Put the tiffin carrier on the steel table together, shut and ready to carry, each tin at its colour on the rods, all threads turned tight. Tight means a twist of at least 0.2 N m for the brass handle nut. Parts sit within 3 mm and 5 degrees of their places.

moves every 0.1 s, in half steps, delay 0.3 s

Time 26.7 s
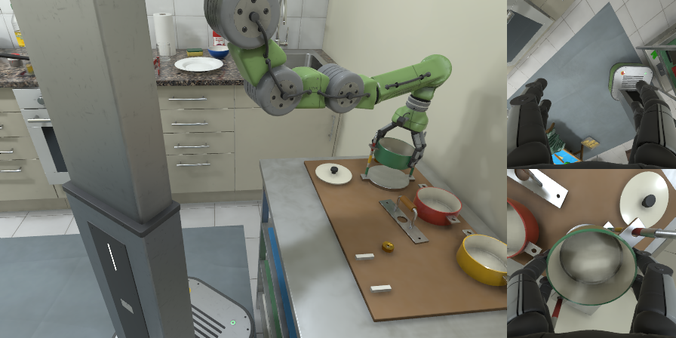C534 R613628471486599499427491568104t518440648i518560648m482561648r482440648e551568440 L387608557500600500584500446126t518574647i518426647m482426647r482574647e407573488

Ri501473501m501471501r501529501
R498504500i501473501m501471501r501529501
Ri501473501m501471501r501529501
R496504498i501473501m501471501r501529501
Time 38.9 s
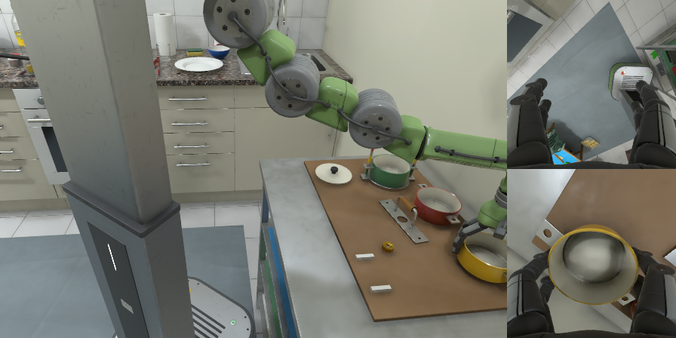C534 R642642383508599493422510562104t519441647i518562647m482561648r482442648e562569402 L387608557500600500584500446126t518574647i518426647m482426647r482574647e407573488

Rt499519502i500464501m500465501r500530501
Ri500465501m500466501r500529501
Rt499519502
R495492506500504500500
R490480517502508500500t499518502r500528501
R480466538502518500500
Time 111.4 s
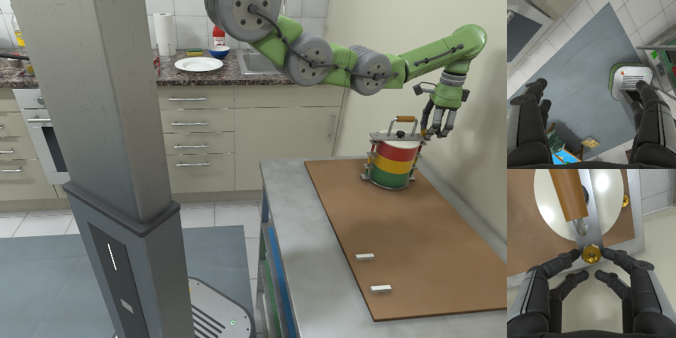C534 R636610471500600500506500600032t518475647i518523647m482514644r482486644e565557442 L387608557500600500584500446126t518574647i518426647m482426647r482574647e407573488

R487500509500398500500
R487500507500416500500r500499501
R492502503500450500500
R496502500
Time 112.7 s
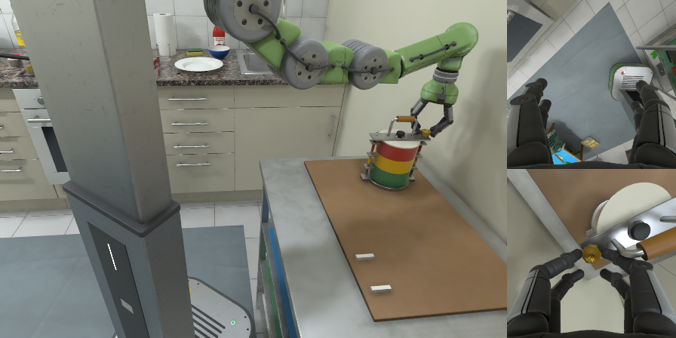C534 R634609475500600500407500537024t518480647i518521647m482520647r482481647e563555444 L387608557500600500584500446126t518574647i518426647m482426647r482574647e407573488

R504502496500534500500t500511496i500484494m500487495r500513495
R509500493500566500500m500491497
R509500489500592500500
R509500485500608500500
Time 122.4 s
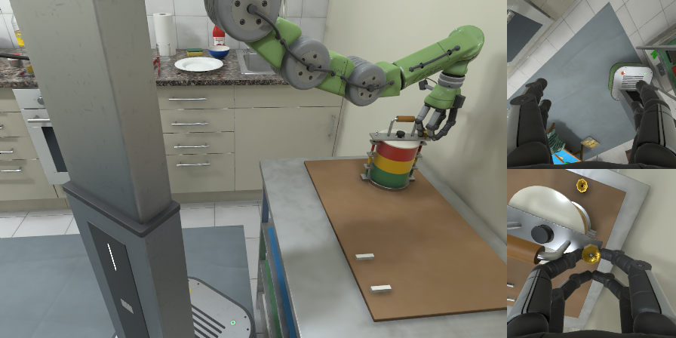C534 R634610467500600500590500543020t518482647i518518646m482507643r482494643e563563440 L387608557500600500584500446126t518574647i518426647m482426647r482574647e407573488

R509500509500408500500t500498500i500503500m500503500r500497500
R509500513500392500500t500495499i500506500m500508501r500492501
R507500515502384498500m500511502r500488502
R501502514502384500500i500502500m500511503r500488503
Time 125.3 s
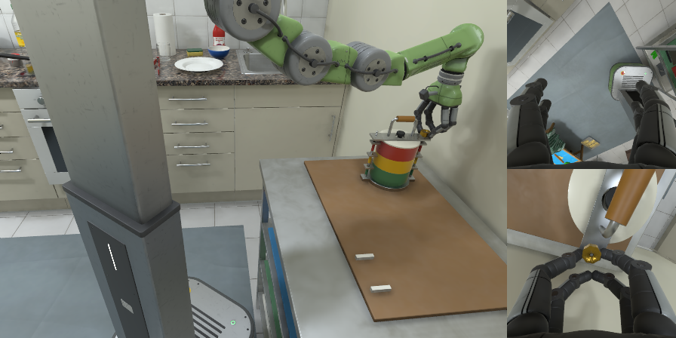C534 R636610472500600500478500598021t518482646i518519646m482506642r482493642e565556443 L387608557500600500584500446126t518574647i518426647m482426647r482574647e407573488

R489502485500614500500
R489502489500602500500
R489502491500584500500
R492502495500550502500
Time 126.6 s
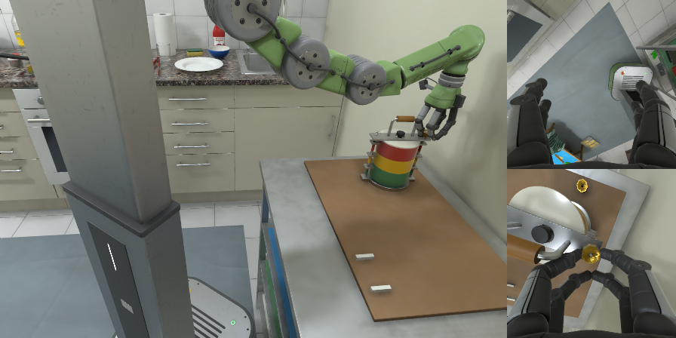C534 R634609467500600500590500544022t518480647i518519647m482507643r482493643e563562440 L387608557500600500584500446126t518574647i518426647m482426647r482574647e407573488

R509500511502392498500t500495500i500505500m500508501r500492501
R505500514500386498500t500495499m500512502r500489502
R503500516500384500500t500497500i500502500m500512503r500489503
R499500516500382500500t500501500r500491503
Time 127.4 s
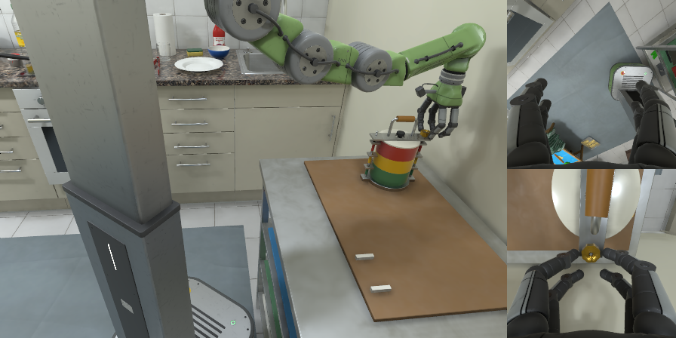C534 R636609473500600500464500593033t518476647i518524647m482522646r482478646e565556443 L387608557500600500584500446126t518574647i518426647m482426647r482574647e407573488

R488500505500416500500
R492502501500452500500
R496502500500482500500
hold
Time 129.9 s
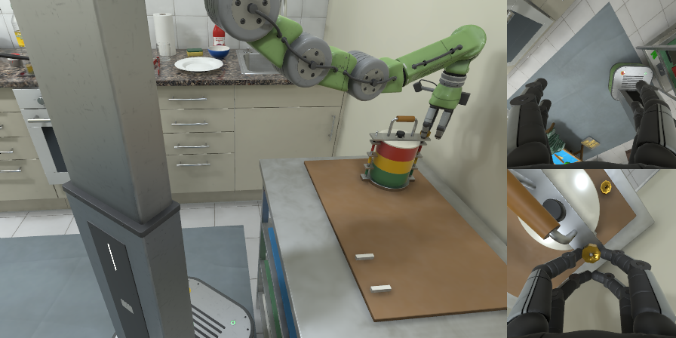C534 R635610468500600500574499568021t519482647i518518647m482507642r482493643e564562440 L387608557500600500584500446126t518574647i518426647m482426647r482574647e407573488

hold
Ri501486494m500498499r500502499
Rt500509497i500489496
R500500500t500503499i500496499m500499500r500501500
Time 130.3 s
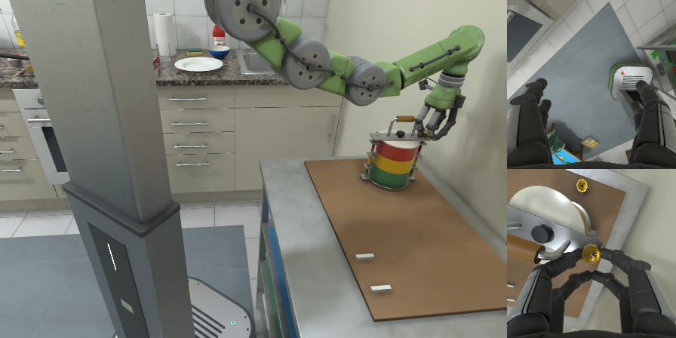C534 R634610467500600500591500543021t519482647i518519647m482507642r482493643e563563440 L387608557500600500584500446126t518574647i518426647m482426647r482574647e407573488

R500498500500494500500t500499500i500501500m500501500r500499500
R504498502500466500500t500499500i500501500
R508500505500434500500t500498500i500502500m500502500r500498500
R509500509500408500500t500498500i500502500m500503500r500497500
R509500513500392498500t500495499i500506500m500509501r500491501
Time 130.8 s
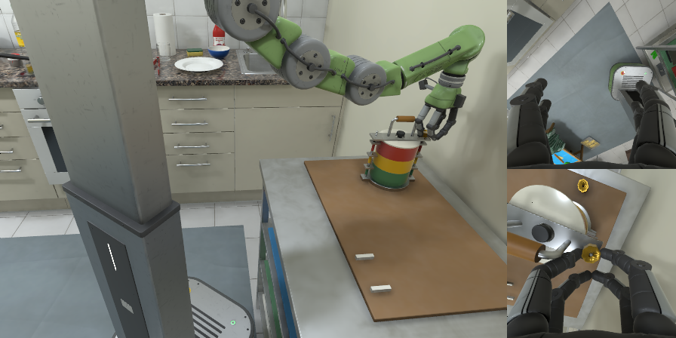C534 R634609468500600500586500552024t519480647i518520647m482507643r482492643e564562440 L387608557500600500584500446126t518574647i518426647m482426647r482574647e407573488

R505500514502384498500i500505500m500511503r500489503
R501502514500384500500t500498499i500502500m500511503r500489503
R499500516500384500500m500508503r500492503
R497500516500384498500t500501500m500505501r500495501
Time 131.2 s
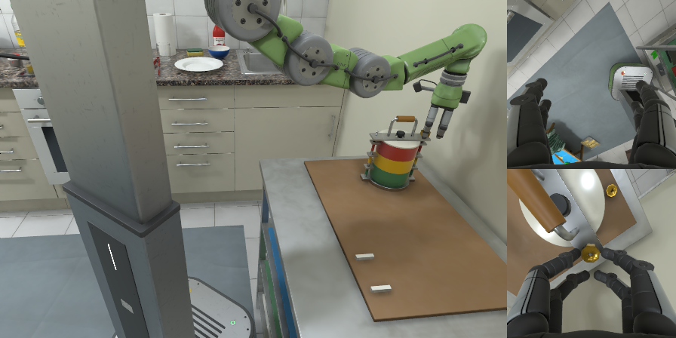C534 R636609470500600500527500596033t519475647i518524647m482515644r482485644e565558442 L387608557500600500584500446126t518574647i518426647m482426647r482574647e407573488

R493500515502384498500m500503501r500497501
R489500513500386500500m500502500
R487500509500398500500
R488502505500416500500m500501500r500499500
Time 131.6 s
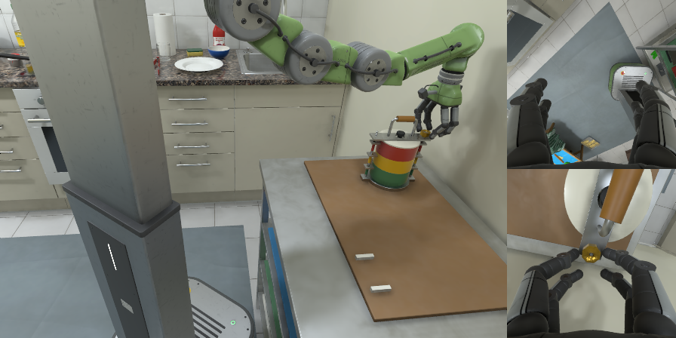C534 R636609474500600501445500584033t519476646i518524647m482522646r482477646e565556444 L387608557500600500584500446126t518574647i518426647m482426647r482574647e407573488

R492502503500450500500e494494499 Le500500500
R496502500
hold
hold
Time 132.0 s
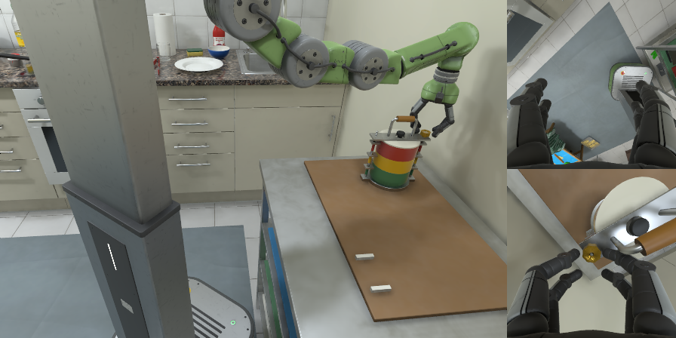C534 R634609475500600500408500540032t519476646i518524647m482523646r482477647e564555444 L387608557500600500584500446126t518574647i518426647m482426647r482574647e407573488

Rt500502500i500497500m500498500r500503500
Rt500505500i500495500m500496500r500505500
R498500498500502500500i500495500m500496500r500505500
Rt500505500i500495500m500496500r500505500
Rt500505500i500499500m500496500r500505500
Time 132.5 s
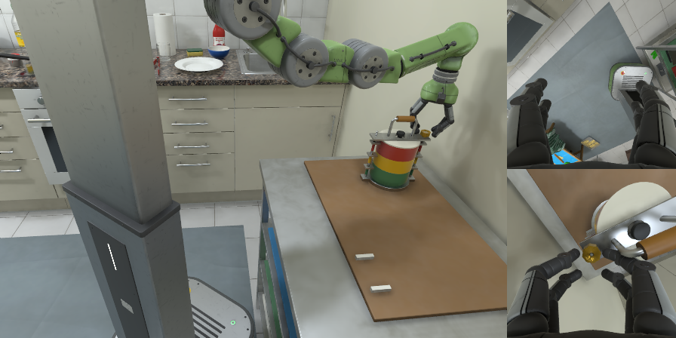C534 R634609476500600500407500537032t519476646i518524647m482523646r482476647e563554444 L387608557500600500584500446126t518574647i518426647m482426647r482574647e407573488

R498502498500508500500t499500500m500496500
R502502496500534500500t500503499i500494498m500497499r500503499
R507502495500566500500t500506497i500488496m500493497r500508497
R509502489500592500500t500512496i500483494m500488495r500512495
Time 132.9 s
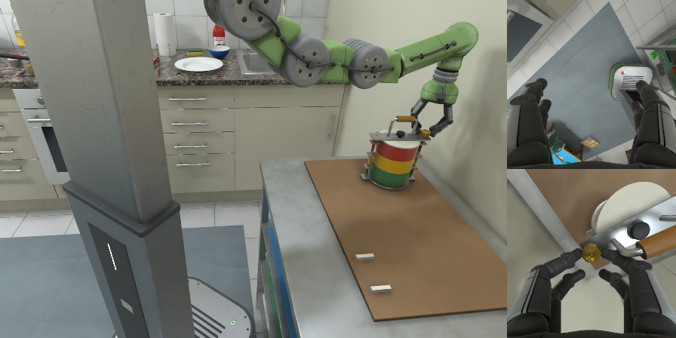C534 R634609476500600500408500538024t519481647i518520647m482519646r482482647e564554444 L387608557500600500584500446126t518574647i518426647m482426647r482574647e407573488

R509502485500608500500t500512496r500511495
R508502483500614500500t500512496i500484494m500492497r500508497
R504500482500616500500m500496499
R500500482500618500500m500497499r500503499
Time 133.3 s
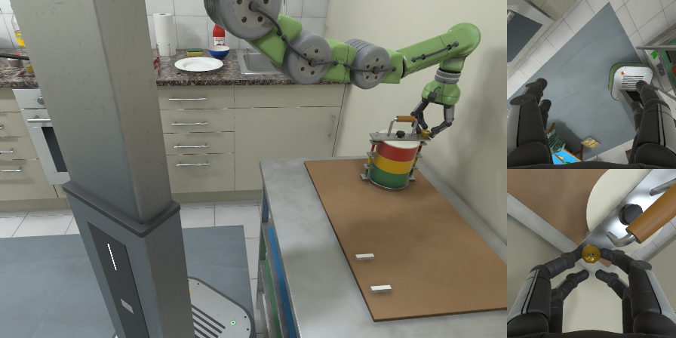C534 R635610474500600500432500573022t518481647i518519647m482511644r482490644e565555444 L387608557500600500584500446126t518574647i518426647m482426647r482574647e407573488

R496502482500616500500
R492500483500616500500
R489500485500614500500
R489502487500602500500
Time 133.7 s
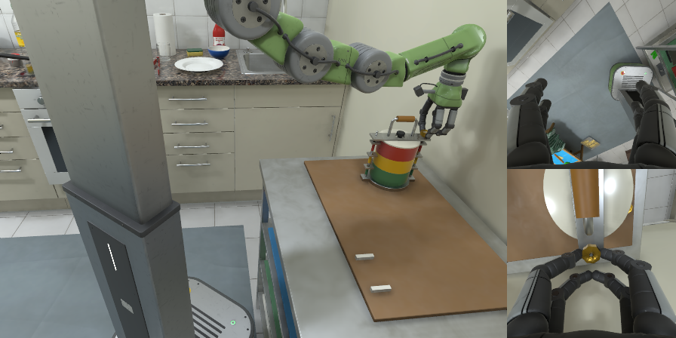C534 R636610470500600500521500598021t518481647i518519646m482507643r482494643e565558442 L387608557500600500584500446126t518574647i518426647m482426647r482574647e407573488

R489500491500584500500
R492500495500550500500
R496502498500518500500
hold
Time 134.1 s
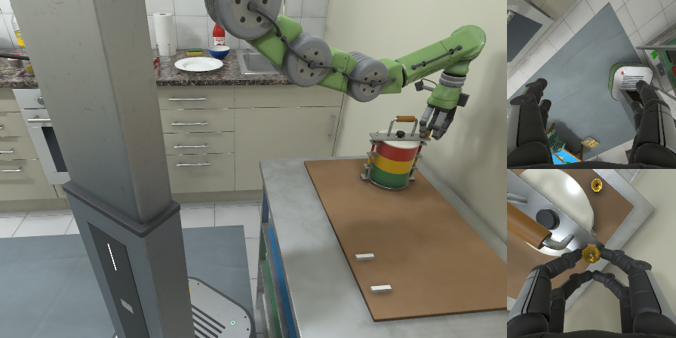C534 R634610468500600500583500555021t518481647i518519646m482507643r482494643e563562440 L387608557500600500584500446126t518574647i518426647m482426647r482574647e407573488

hold
R500500500t500506498i500492497m500498499r500502499
R500498500500494500500t500501500i500499500m500499500r500501500
R504498502500468500500t500499500i500501500m500501500r500499500
R508500505500438500500t500498500i500502500m500502500r500498500
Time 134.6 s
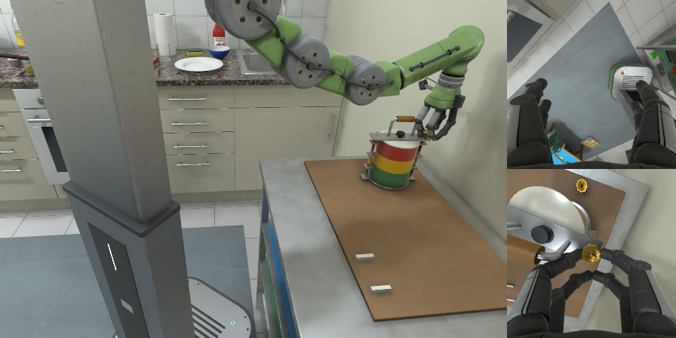C534 R634610467500600500591500542021t518481647i518519646m482507643r482494643e563563440 L387608557500600500584500446126t518574647i518426647m482426647r482574647e407573488

R507500509500412500500i500502500m500503500r500497500
R507500511500398500500t500498500i500503500m500503500r500497500
R507500513502392498500t500496500i500505500m500510502r500489502
R505502514502390498500i500503500m500511503r500487503
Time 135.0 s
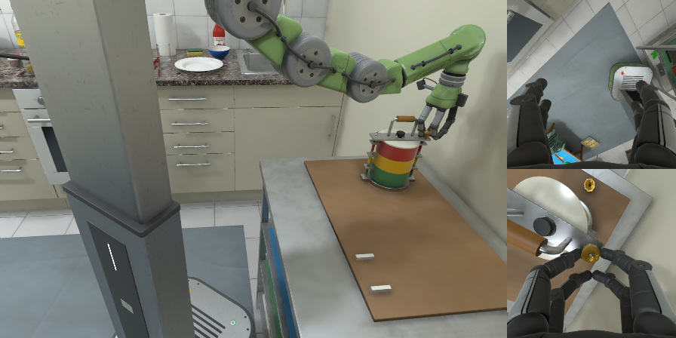C534 R635609468500600500573500568025t518479647i518520647m482509643r482493643e564560441 L387608557500600500584500446126t518574647i518426647m482426647r482574647e407573488

R499502514500392500500t500499500m500511503r500488503
R497498514500394500500
R495500514500404498500m500504501r500496501
R493500509500422498500
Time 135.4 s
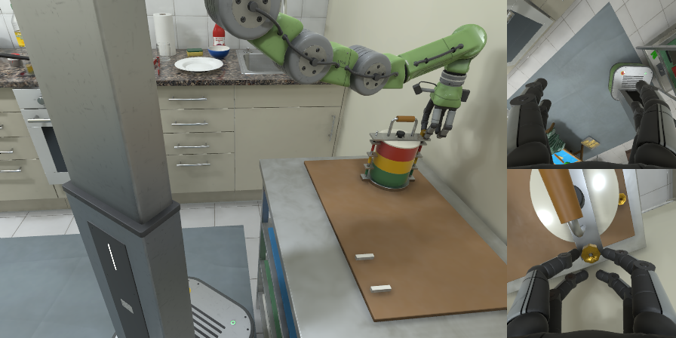C534 R636610471500600501502499600033t518475647i518524647m482518645r482482645e565556443 L387608557500600500584500446126t518574647i518426647m482426647r482574647e407573488

R494502503500454500500
R498500500500482500500r500499500
hold
hold
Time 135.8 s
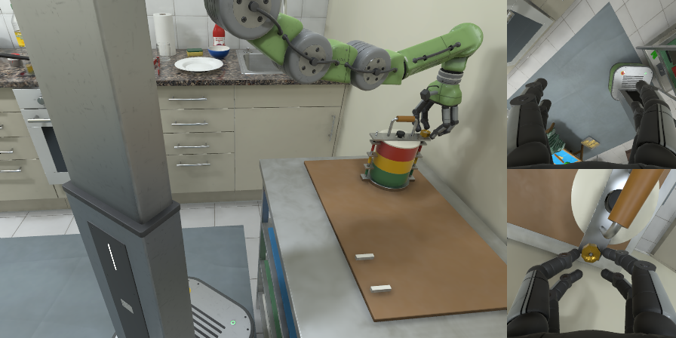C534 R636609474500600500442500582032t518476647i518524647m482523646r482477646e565555444 L387608557500600500584500446126t518574647i518426647m482426647r482574647e407573488

R498502500500502500500t500504500i500497500m500498500r500502500
Rt500506500i500495500m500496500r500505500
R498502498500502500500t500506500i500495500m500496500
Rt500506500i500495500m500496500r500505500
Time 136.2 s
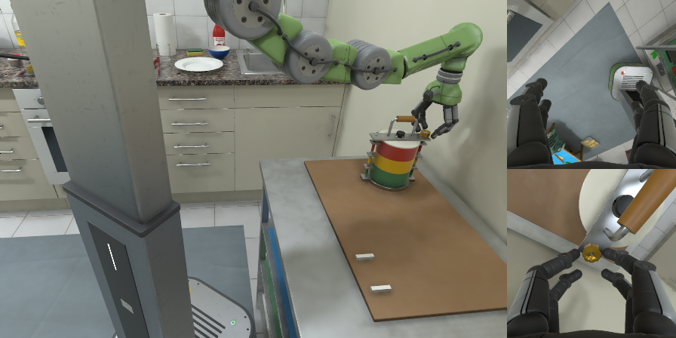C534 R636609474500600500439500580032t518476647i518524647m482523646r482476646e565555444 L387608557500600500584500446126t518574647i518426647m482426647r482574647e407573488

R498500498500502500500t500501499i500495500m500496500r500505500
R498500498500508500500i500499499m500496500
R501502494500540500500t500506498i500493498m500496499r500504499
R503502488500576500500t500511497i500489496m500491497r500508497
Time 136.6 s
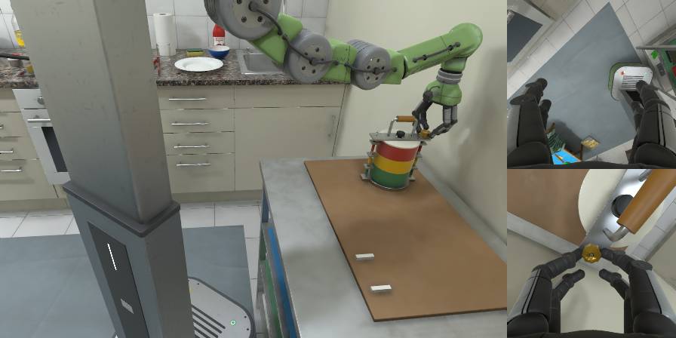C534 R636609474500600500441500580023t518481648i518520647m482518646r482482646e565555444 L387608557500600500584500446126t518574647i518426647m482426647r482574647e407573488

R501502484500600500500t500514496i500484495m500488495r500512495
R500502482500612500500i500485494
R497502484500610500500r500506497
R495502486500594500500m500498499r500502499
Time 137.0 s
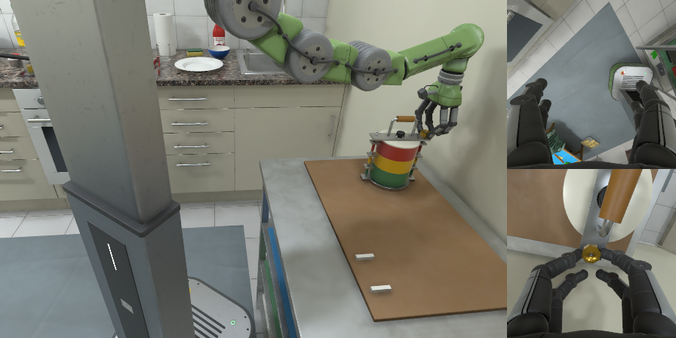C534 R636610472500600500474500597021t518482647i518519647m482512645r482488645e565555443 L387608557500600500584500446126t518574647i518426647m482426647r482574647e407573488

R495502491500556500500m500499499
hold
R500502500500504500500
hold
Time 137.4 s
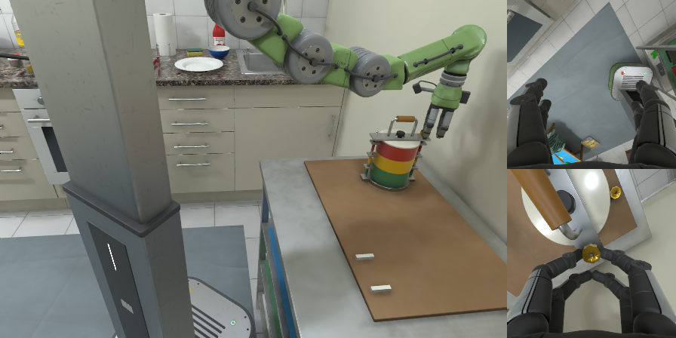C534 R636610469500600500545500589020t518482647i518519646m482507642r482494642e565558442 L387608557500600500584500446126t518574647i518426647m482426647r482574647e407573488

R498500500
hold
hold
Rt500509497i500489497
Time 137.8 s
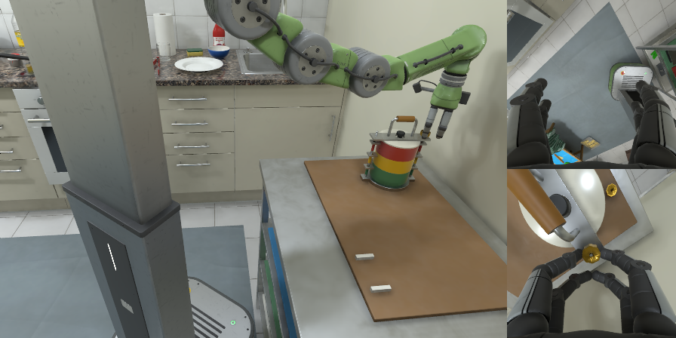C534 R636610469500600500549500587020t518482647i518519646m482507642r482494642e565559441 L387608557500600500584500446126t518574647i518426647m482426647r482574647e407573488

R500500500502492500500t500503499i500496499m500499500r500501500
R501500506502454500500t500499500i500501500m500501500r500499500
R503500512500414498500t500499500i500501500m500502500r500498500
R501500516500390498500t500498500i500502500m500502500r500498500
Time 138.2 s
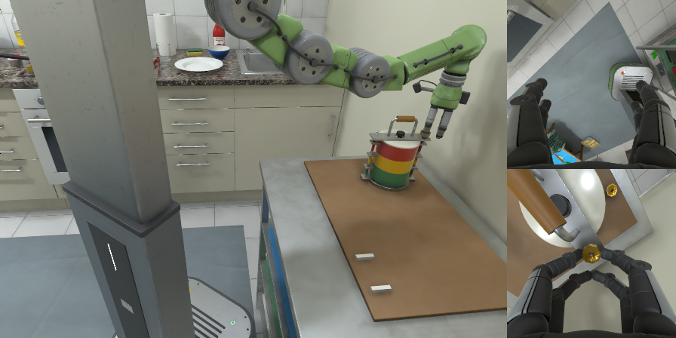C534 R636610469500600500547500588021t518482647i518519647m482507642r482494643e565559441 L387608557500600500584500446126t518574647i518426647m482426647r482574647e407573488

R499500516500382498500t500498499i500502499m500503500r500497500
R495498516500380500500t500495499i500506499m500508501r500491501
R489500515500382500500t500496500i500504500m500510503r500488503
R487500513500386500500t500498500i500502500m500510503r500489503
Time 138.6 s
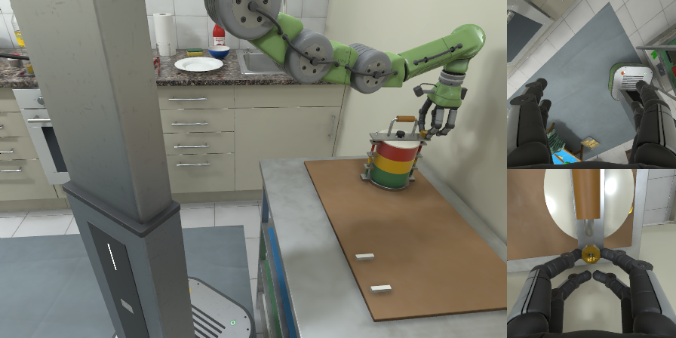C534 R636609473500600500475500597026t518479647i518521647m482510642r482491643e565556443 L387608557500600500584500446126t518574647i518426647m482426647r482574647e407573488

R485502509500396500500m500508503r500492503
R490500503500434498500
Rm500503501r500497501
R498502498502496500500
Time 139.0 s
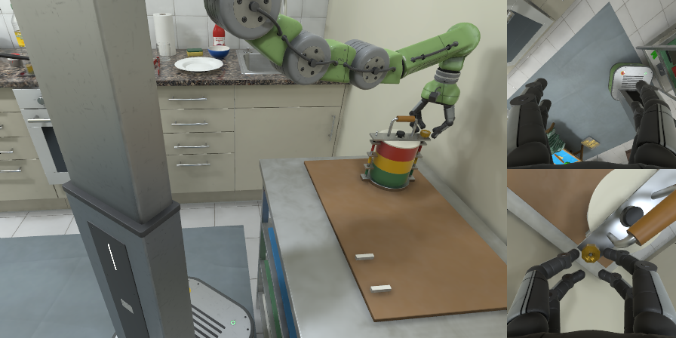C534 R634609476500600500412500547033t518475647i518525646m482520645r482480646e564555445 L387608557500600500584500446126t518574647i518426647m482426647r482574647e407573488

R500502498
Rm500501500r500499500
hold
hold
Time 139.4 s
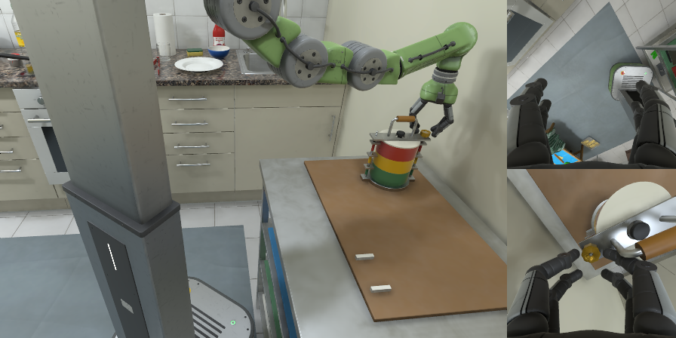C534 R633609476500600501407500537033t518476647i518525646m482523646r482477647e563556444 L387608557500600500584500446126t518574647i518426647m482426647r482574647e407573488

R498500498498502500500t500506500i500496500m500495500r500506500
Rt500512500i500490500m500489500r500512500
Ri500489501m500489500r500511500
Rt500501500i500491501m500495500r500505500
R498502498500502500500t500504498i500498499r500501499
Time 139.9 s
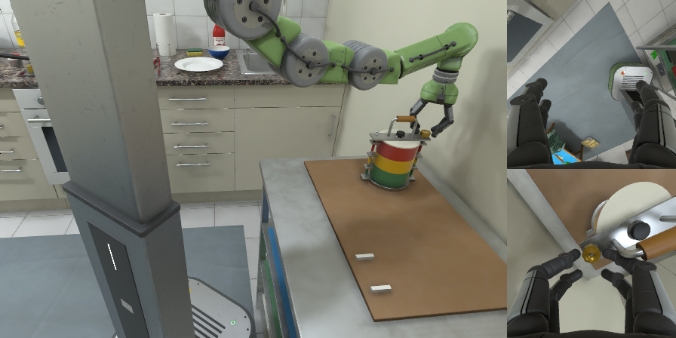C534 R634609475500600500408500538024t518481647i518521646m482520647r482481647e563555444 L387608557500600500584500446126t518574647i518426647m482426647r482574647e407573488

R498502498500506500500t500513494i500484493m500488494r500513494
R502504496500526500500t500523490i500474486m500477488r500524487
R505506494500552500500t501527488i500467483m500472484r500528484
R507506493500570500500t501527487i500467482
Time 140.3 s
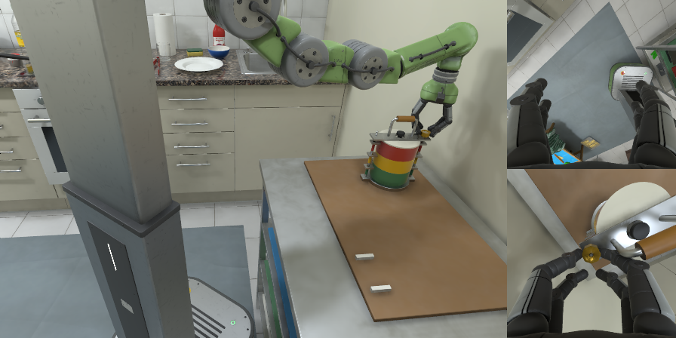C534 R634609475500600500408500540021t518482647i518519647m482512646r482489645e563555445 L387608557500600500584500446126t518574647i518426647m482426647r482574647e407573488

R507504491500576500500
R505504488500580500500t500525488i500467483m500479488r500521488
R503504488500580500500
R501504488500574500500
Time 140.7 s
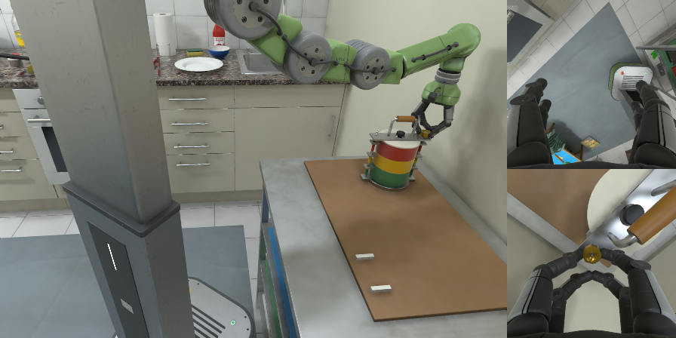C534 R635610474500600500430500572019t519484647i518519646m482506642r482495642e565555444 L387608557500600500584500446126t518574647i518426647m482426647r482574647e407573488

R501504490500564500500
R499504494500538500500t500524489i500468484m500480489r500520489
R498504498500514500500
hold
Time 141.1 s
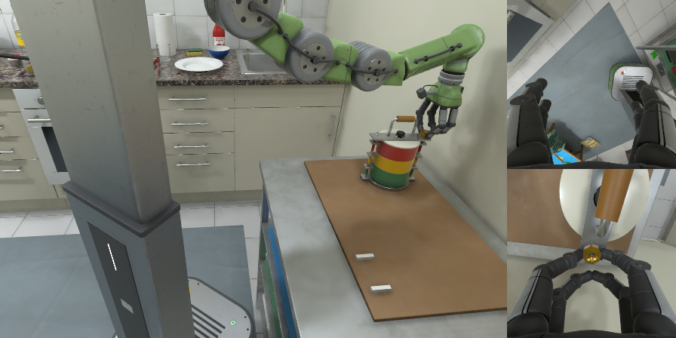C534 R636610472500600500484500599019t518483647i518518646m482506642r482496642e566556443 L387608557500600500584500446126t518574647i518426647m482426647r482574647e407573488

hold
hold
R498504496500522498500t501523489i500469484m500481489r500519489
R499504490500544498500
R499504488500554500500
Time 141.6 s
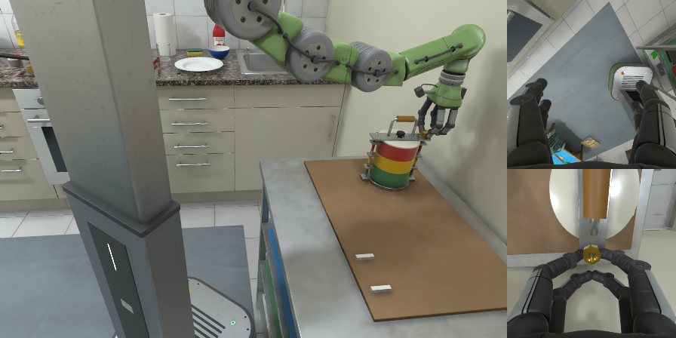C534 R636610472500600500490500599019t518483647i518518646m482506643r482496643e566556443 L387608557500600500584500446126t518574647i518426647m482426647r482574647e407573488

R499504490500552500500
R499504494500532500500
R498504496500512500500
hold
